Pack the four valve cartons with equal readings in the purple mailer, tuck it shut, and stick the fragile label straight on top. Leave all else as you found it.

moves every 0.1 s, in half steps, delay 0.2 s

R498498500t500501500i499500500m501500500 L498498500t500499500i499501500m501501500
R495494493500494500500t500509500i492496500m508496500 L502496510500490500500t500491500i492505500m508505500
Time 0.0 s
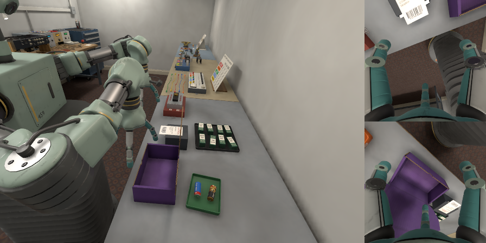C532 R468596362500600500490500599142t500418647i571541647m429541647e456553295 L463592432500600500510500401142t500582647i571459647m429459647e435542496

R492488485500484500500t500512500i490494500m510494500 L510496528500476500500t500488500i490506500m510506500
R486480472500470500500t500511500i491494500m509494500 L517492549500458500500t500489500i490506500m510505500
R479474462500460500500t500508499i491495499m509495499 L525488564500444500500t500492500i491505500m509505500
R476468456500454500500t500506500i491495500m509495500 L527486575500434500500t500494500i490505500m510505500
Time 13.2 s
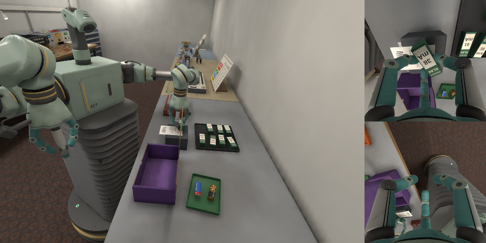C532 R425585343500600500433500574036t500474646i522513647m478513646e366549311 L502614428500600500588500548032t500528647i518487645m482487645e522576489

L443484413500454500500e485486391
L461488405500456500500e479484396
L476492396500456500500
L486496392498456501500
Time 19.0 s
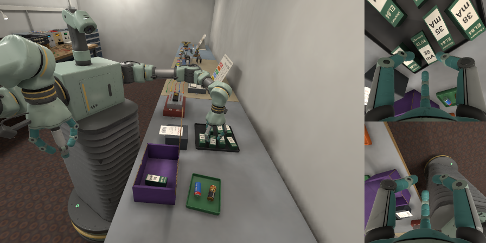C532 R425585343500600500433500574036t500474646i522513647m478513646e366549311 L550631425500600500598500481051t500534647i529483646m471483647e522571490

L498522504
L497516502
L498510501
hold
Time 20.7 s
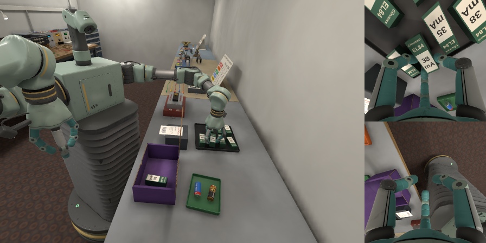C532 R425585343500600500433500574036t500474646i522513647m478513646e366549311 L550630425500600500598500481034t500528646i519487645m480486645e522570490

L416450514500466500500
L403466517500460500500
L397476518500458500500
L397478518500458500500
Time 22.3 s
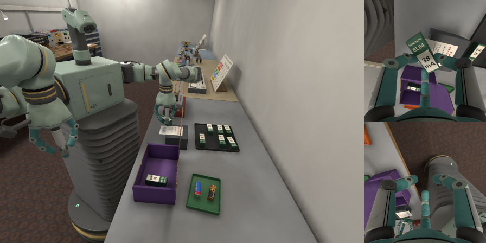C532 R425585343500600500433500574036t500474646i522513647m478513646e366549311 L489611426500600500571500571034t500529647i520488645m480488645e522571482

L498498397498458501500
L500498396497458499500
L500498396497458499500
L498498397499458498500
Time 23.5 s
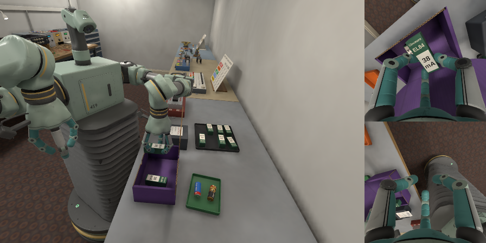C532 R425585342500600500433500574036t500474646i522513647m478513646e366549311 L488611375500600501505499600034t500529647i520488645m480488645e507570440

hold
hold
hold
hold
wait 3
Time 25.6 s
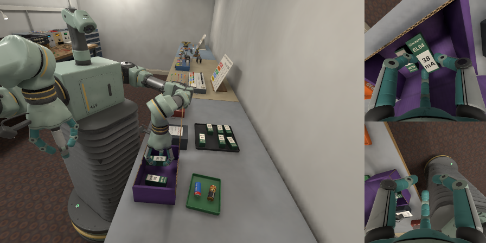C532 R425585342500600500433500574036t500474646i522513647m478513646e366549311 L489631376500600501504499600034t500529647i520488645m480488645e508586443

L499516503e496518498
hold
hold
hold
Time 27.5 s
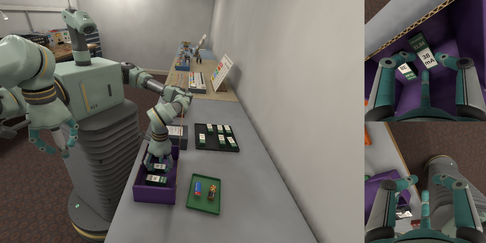C532 R425585342500600500433500574036t500474646i522513647m478513646e366549311 L489629376500600500504500600047t500532647i527484646m473485647e508585443

L494394526500508500500
L495418556500518500500
L498454589500528500500
L501484613500536500500
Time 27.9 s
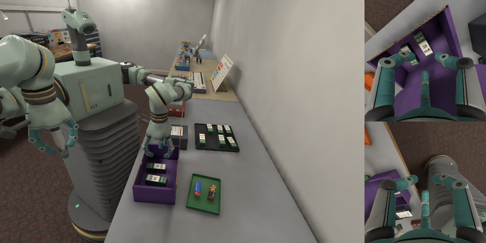C532 R425585342500600500433500574036t500474646i522513647m478513646e366549311 L488612380500600500509500600047t500532647i527484646m473485647e510572445

L500496623501540502500
L498498624501542502500
L500498623501542502500
L503500621500542500500
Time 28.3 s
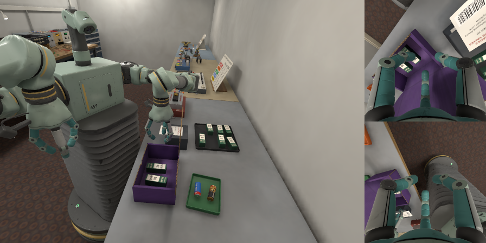C532 R425585343500600500433500574036t500474646i522513647m478513646e366549311 L488610402500600500533500594047t500532647i527484646m473485647e518571462

L507500616501542502500
L518504607503542501500e514504603
L536506594503542501500
L560510579502540499500
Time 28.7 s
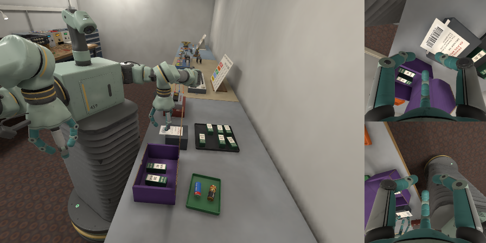C532 R425585342500600500433500574036t500474646i522513647m478513646e366549311 L490611423500600500558500582047t500532647i527484646m473485647e522571482

L580516562500540500500
L597518548500542500500
L607518537500542500500
L611520532500542500500
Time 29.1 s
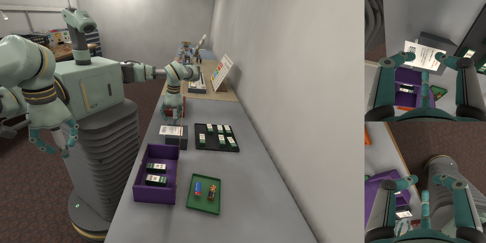C532 R425585343500600500433500574036t500474646i522513647m478513646e366549311 L503614435500600500577500564047t500532647i527484646m473485647e521571501

L613520531500542500500
L613520531499542498500
L613520531501542497500
L611522532501542497500
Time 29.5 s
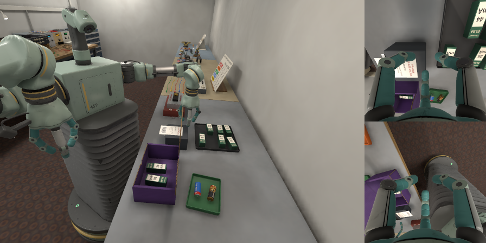C532 R425585343500600500433500574036t500474646i522513647m478513646e366549311 L524618441499600500591501541047t500532647i527484646m473485647e519569511

L611520532501542497500
L611520532499542498500
L611520532499542498500
L603518530499538498500
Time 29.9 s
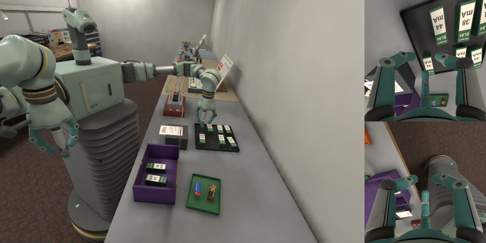C532 R425585343500600500433500574036t500474646i522513647m478513646e366549311 L546622447499600500599501516047t500532647i527484646m473485647e519568512

L586516524499532498500
L563510517501524497500
L538506510501516497500
L519500505
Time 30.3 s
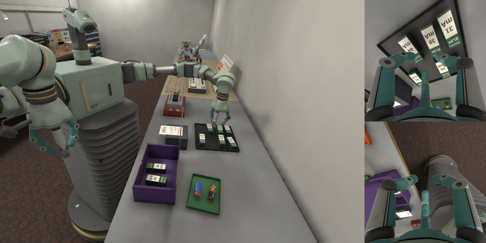C532 R425585343500600500433500574036t500474646i522513647m478513646e366549311 L564626452499600500600501493047t500532647i527484646m473485647e520568508

hold
hold
L498498501
hold
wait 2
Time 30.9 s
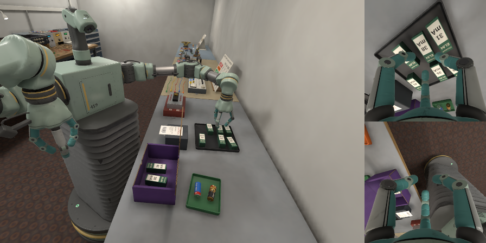C532 R425585343500600500433500574036t500474646i522513647m478513646e366549311 L566626452500600500600500491047t500532647i527484646m473485647e520568507

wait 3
L496496500
hold
hold
L498498501
hold
hold
L497518499
L496534498498502501500
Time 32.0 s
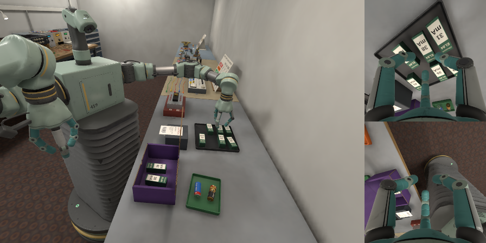C532 R425585343500600500433500574036t500474646i522513647m478513646e366549311 L566626452500600500600500491047t500532647i527484646m473485647e520568507

L496540498
L497528499
L498520501
L497516502
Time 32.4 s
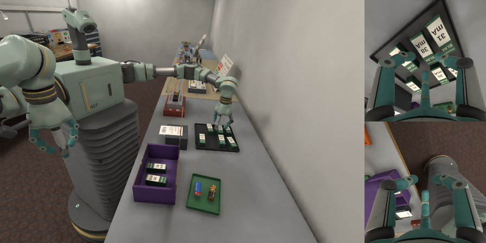C532 R425585343500600500433500574036t500474646i522513647m478513646e366549311 L565632452500600500600500490047t500532647i527484646m473485647e520572507

L497516502
L498514501
L498510501
L497506499
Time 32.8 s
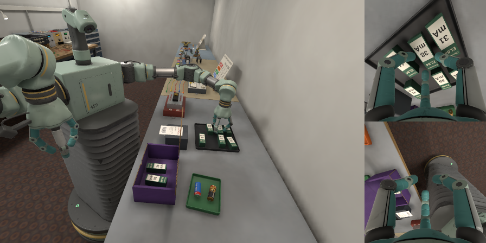C532 R425585343500600500433500574036t500474646i522513647m478513646e366549311 L565636452500600500600500490047t500532647i527484646m473485647e520574507

hold
L498500501
Lt500501500
hold
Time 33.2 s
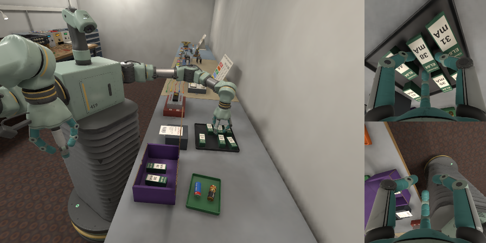C532 R425585343500600500433500574036t500474646i522513647m478513646e366549311 L565637452500600500600500490047t500531647i527484646m473485647e520575507

hold
Lt500495500i496502500m505502500
hold
Lt500495500m505503500
Lt500500499i499501500m500500499
Lt500495498i497503499m504504498
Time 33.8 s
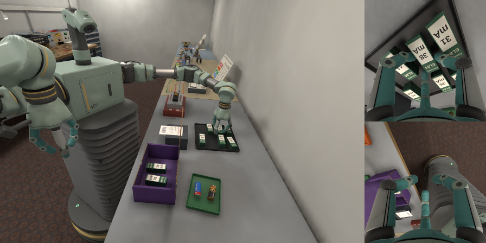C532 R425585343500600500433500574036t500474646i522513647m478513646e366549311 L565637452500600500600500490041t500529647i525485647m476485647e520575507

Lt500492497i493505497m508506496
Lt500489497i490507496m511508496
hold
L498490501
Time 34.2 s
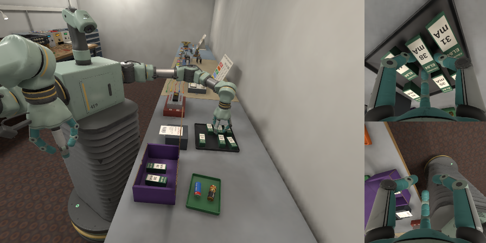C532 R425585343500600500433500574036t500474646i522513647m478513646e366549311 L565637452500600500600500490035t500528647i521486645m481487645e520575507

L498480501
L498460501m506506497
L498442501
L481430495500494500500
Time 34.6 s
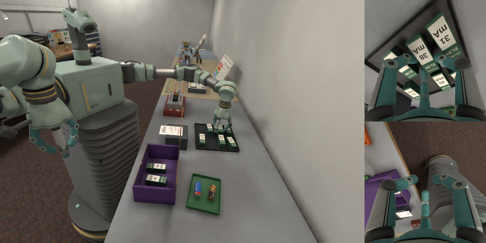C532 R425585343500600500433500574036t500474646i522513647m478513646e366549311 L565635452500600500600500490033t500528647i519487645m482487645e520573507

L449434484500484500500
L415446473500472500500
L395460466500466500500
L386472462500462500500
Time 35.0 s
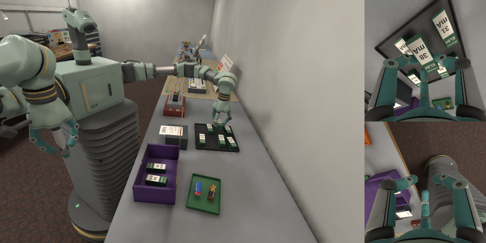C532 R425585343500600500433500574036t500474646i522513647m478513646e366549311 L555622448500600499600500502033t500528647i519487645m482486645e520568509

L383478462501462502500
L382480460501460502500
L382478460501460502500m505507497
L382478460500460500500
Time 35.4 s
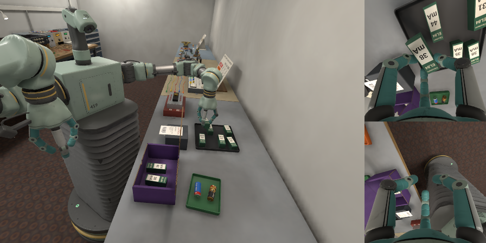C532 R425585343500600500433500574036t500474646i522513647m478513646e366549311 L534618441501600500596500527033t500528647i519487645m482486645e519567510

L382478460499462503500
L382478460499462503500
L383478462499460503500
L385480458500460500500m504508497
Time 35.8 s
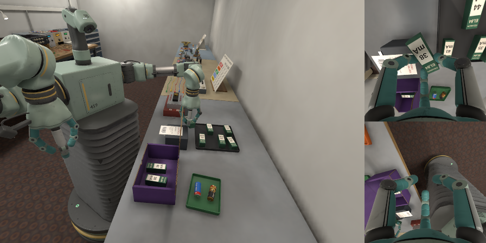C532 R425585343500600500433500574036t500474646i522513647m478513646e366549311 L512614433500600500587500549033t500528647i519487645m482487645e521568503

L390480450500458500500
L404482435500458500500
L426486416499456503500m506506497
L451490399499456503500
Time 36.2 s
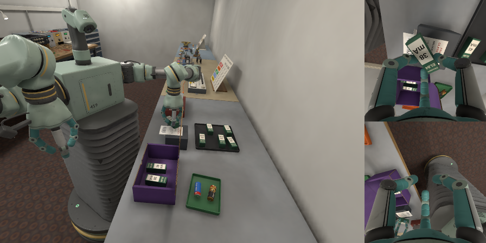C532 R425585343500600500433500574036t500474646i522513647m478513646e366549311 L495612425501600500573499568033t500528647i519487645m482487645e522569487

L472494389499458503500
L489496382500460500500
L494498378499462498500e465506388
L497498379499462498500e460502396
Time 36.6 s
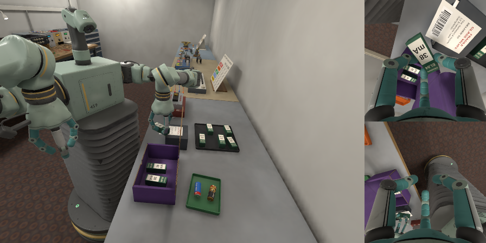C532 R425585342500600500433500574036t500474646i522513647m478513646e366549311 L488611401500600501549500587033t500528647i519487645m483487645e518570464

L497498379497460499500e453504395
L499498378497460499500
L499496378497462499500
L500498389499464498500
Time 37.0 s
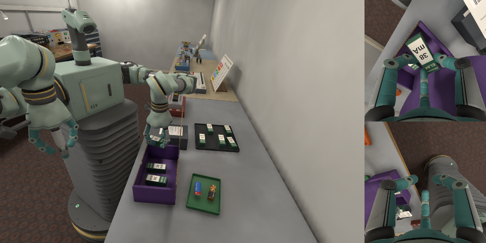C532 R425585342500600500433500574036t500474646i522513647m478513646e366549311 L487611381500600501529500596033t500528647i519487645m483487645e510570445

L499496406499470498500
L500496433497478499500
L499496459497486499500
L501496481
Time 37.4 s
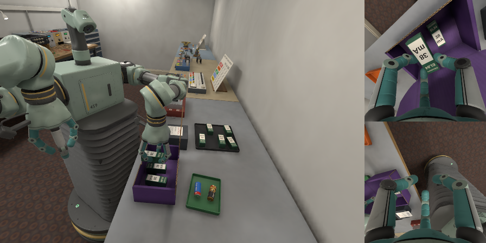C532 R425585342500600500433500574036t500474646i522513647m478513646e366549311 L487611362500600501509499600033t500528647i519487645m483487645e499568429

hold
hold
Lm504507497
hold
L499498503
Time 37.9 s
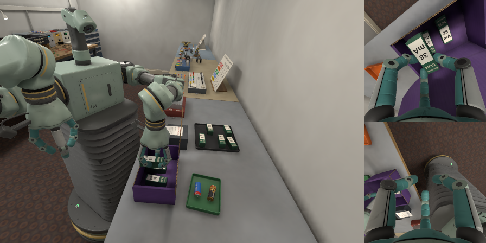C532 R425585342500600500433500574036t500474646i522513647m478513646e366549311 L487611359500600500506500600033t500528647i519487645m483487645e497567427

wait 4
L500498504
hold
hold
L504530511500498500500
L507564517500496500500
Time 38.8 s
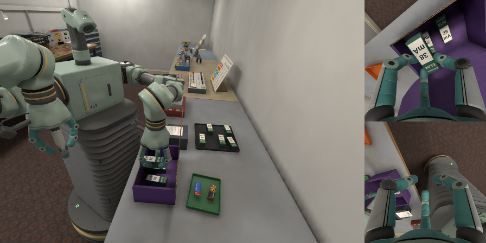C532 R425585342500600500433500574036t500474646i522513647m478513646e366549311 L487611359500600500506500600033t500528647i519487645m483487645e497568427

L507590517
L503586510
L501566506
L498542504
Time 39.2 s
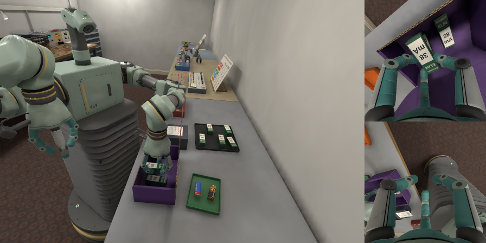C532 R425585342500600500433500574036t500474646i522513647m478513646e366549311 L489625361500600500504500600033t500528647i519487645m483487645e499578430

L498518504
hold
hold
Lt500492497i496504498m503505498
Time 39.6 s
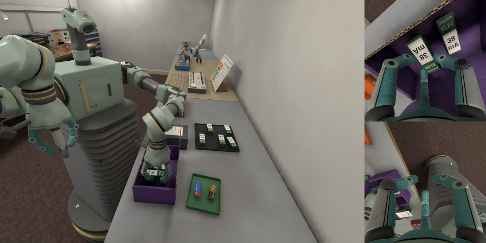C532 R425585342500600500433500574036t500474646i522513647m478513646e366549311 L489631361500600500504500600033t500528647i519487645m482487645e499582430

Lt500497499i499501499m501502499
Lt500501500i501500500m499500500
Lt500502500i502499500m498499500
Lt500503500i503499500m497498500
Lt500503500i504499500
Li503499500m498499500
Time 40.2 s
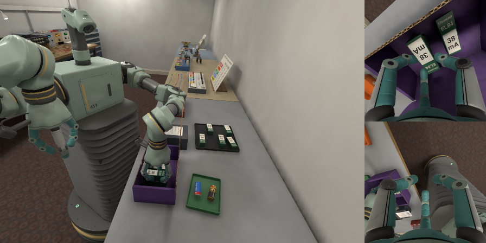C532 R425585342500600500433500574036t500474646i522513647m478513646e366549311 L489631361500600500504500600038t500531647i521485645m480485645e499582430

Lt500501500i503499501m497499501
L499496503i503499501m495499501
L499494503t500499499i504499501
L499488503i503500501m496500501
L497466502m497500501
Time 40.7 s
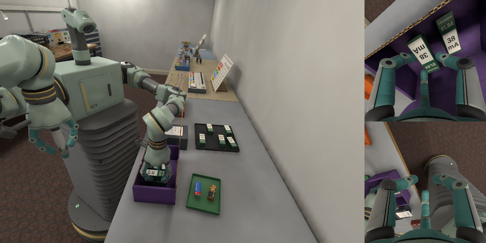C532 R425585342500600500433500574036t500474646i522513647m478513646e366549311 L489631361500600500504500600044t500533647i524484645m476484645e499582430

L495440503
L494410506i501500500
L496396516499502498500
L496418553500512500500
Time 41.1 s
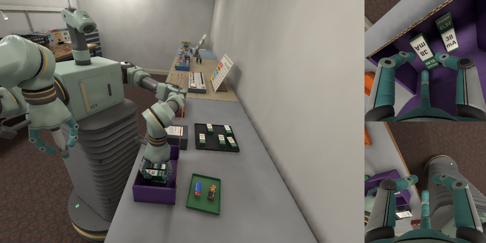C532 R425585342500600500433500574036t500474646i522513647m478513646e366549311 L488624361500600500504500600047t500532646i527484646m473484646e499575430

L498454592500520500500
L502484619500528500500
L502494626500530500500e560512595
L500498627500530500500e554518596
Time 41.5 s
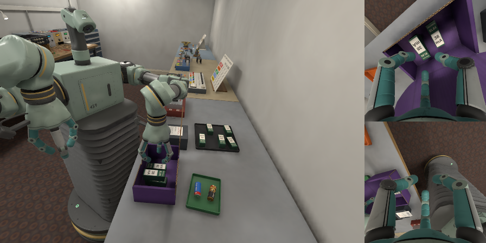C532 R425585342500600500433500574036t500474646i522513647m478513646e366549311 L488610375501600500515500599047t500532646i527484646m473484646e507569440

L499500626503530501500
L501498625502530499500
L500500627503530501500
L500498627502530499500
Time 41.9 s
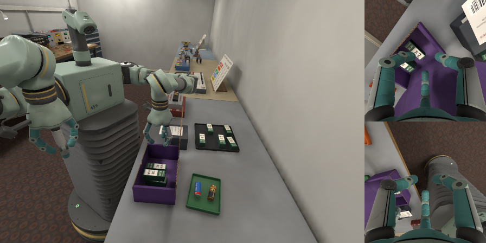C532 R425585342500600500433500574036t500474646i522513647m478513646e366549311 L488610398501600499534500594047t500532646i527484646m473484646e516571459

L503498628503530501500
L510500624502532499500
L522502617502534499500
L552508593502536499500
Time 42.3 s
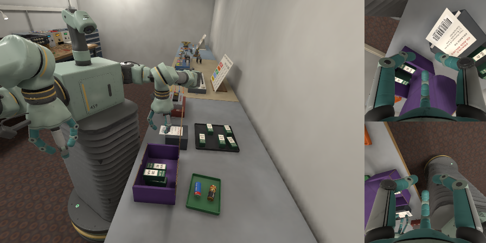C532 R425585342500600500433500574036t500474646i522513647m478513646e366549311 L489610421502600499552500586047t500532646i527484646m473484646e521571479

L581512564503538501500
L605516529501536502500
L615518503500534500500
L619520486501530497500
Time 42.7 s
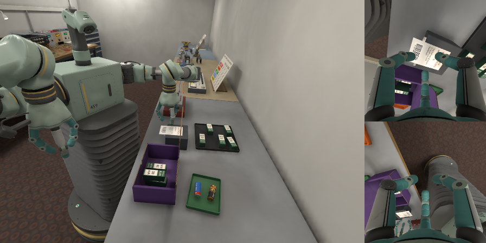C532 R425585343500600500433500574036t500474646i522513647m478513646e366549311 L502613434501600500571499571047t500532646i527484646m473484646e521570499

L619520482501530497500
L619518482501530497500
L617518483499530498500
L619518482498530497500
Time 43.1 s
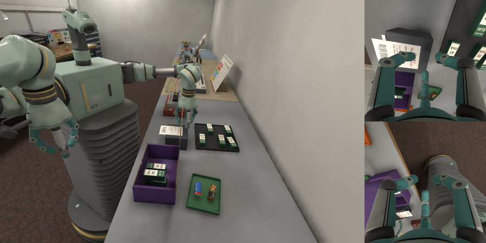C532 R425585342500600500433500574036t500474646i522513647m478513646e366549311 L521616432501600500582499558047t500532646i527484646m473484646e521569501

L619518482498530497500
L619518482500530496500
L616518481501530497500
L613516480501530497500
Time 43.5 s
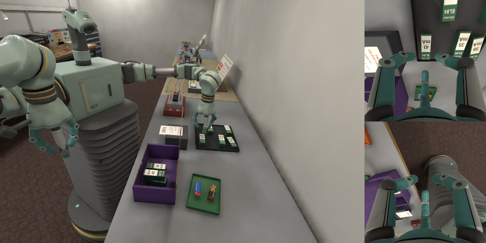C532 R425585343500600500433500574036t500474646i522513647m478513646e366549311 L544620429502600499591499541047t500532646i527484646m473484646e522568495

L609516481499528498500
L597514483498526497500
L582512485500522496500
L556508488500516496500
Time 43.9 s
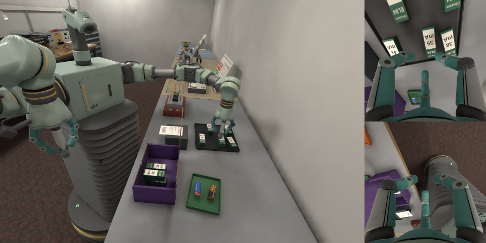C532 R425585343500600500433500574036t500474646i522513647m478513646e366549311 L568624425502600499598499522047t500532646i527484646m473484646e521568480

L533504493
L512500497499504498500
hold
L498498501
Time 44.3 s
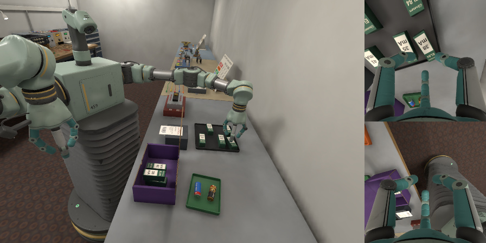C532 R425585342500600500433500574036t500474646i522513647m478513646e366549311 L576626423503600498599497515047t500532646i527484646m473484646e520569470

hold
hold
hold
hold
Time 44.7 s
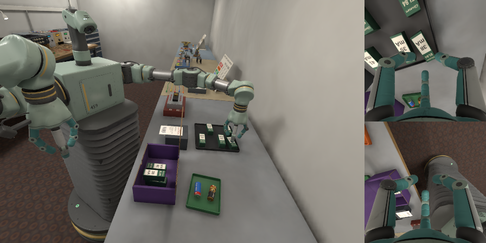C532 R425585343500600500433500574036t500474646i522513647m478513646e366549311 L576626423503600498599497514047t500532646i527484646m473484646e519569469

hold
hold
L495498503
hold
L495498503
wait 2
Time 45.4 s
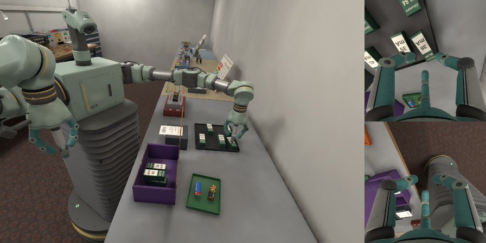C532 R425585343500600500433500574036t500474646i522513647m478513646e366549311 L576626423503600498599497514047t500532646i527484646m473484646e519569470

L495516503i499501500m501501500
L495534503t500496499i495503498m506504498
L495540503t500499500i499501500m502501500
L497530502t500496499i495503499m505503498
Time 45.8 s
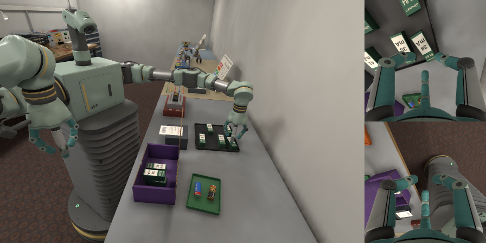C532 R425585342500600500433500574036t500474646i522513647m478513646e366549311 L576629423503600498599497514045t500531646i526485646m474485646e520571470

L497520502500500500500t500501501i502499501m498499501
L497516502
L497516502m497498501
L497516502
